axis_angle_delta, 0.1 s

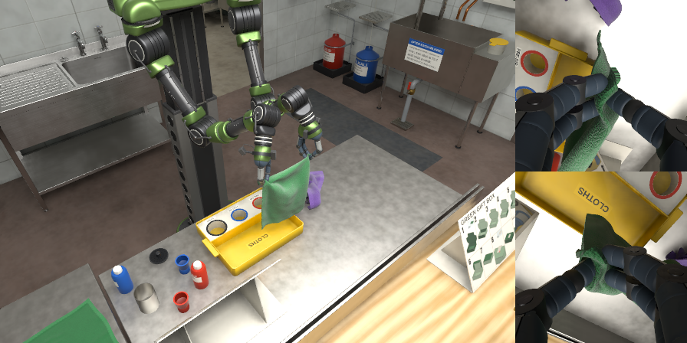R 622 -112 341, 0 0 -100, -64 77 0, 1, tips 0 -9 146, 12 8 147, -12 10 147. L 623 109 342, 0 0 -100, 95 31 0, 0, tips 0 12 145, 12 -3 147, -12 -5 147. Base. Camera 1395 -701 1216, -61 45 -65, 61 79 -3

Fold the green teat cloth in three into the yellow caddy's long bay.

right position: 0.0 0.0 -0.1; rotation: -0.83 0.17 0.53 0.2; gripper: 0.0; thumb: 0.0 1.8 -0.9; index: 0.0 -1.3 -0.6; middle: 0.0 -1.3 -0.6
left position: 0.0 0.1 -0.1; rotation: -0.08 -0.77 0.63 0.1; thumb: 0.0 -1.4 -0.6; index: 0.0 1.2 -0.6; middle: 0.0 1.1 -0.6
base: 0.2 -4.9 0.1
